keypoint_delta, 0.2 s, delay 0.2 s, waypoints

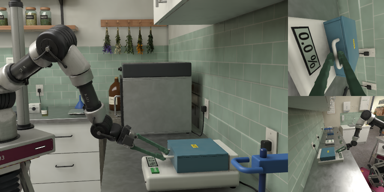R 68 373 1078, 89 46 8, 45 -89 4, 9. Camera 484, 0 13 99, 100 2 0

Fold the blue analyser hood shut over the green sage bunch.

R498501499489518500505489502
